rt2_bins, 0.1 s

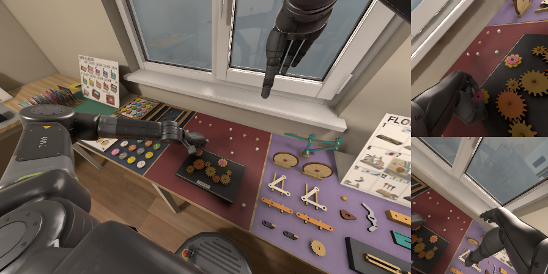R 437 29 432, 0 0 -100, 100 0 0, 96, tips 15 -12 123, 21 106 124, 4 106 125, -13 107 122, -28 104 102. L 454 243 28, -1 -2 -100, -92 40 0, 12, tips 17 -27 106, 17 -65 108, 6 -43 69, -10 -41 61, -21 -40 55. Camera 107 35 575, 61 29 -74, 40 -92 -3

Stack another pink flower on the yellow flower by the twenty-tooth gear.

0 128 128 128 128 128 128 0 128 128 128 128 128 128 128 128 128 128 128 128 128 128 128 128 128 127 128 128 128 229 128 128 128 128 128 128 128 128 128 128 128 128 128 128 128
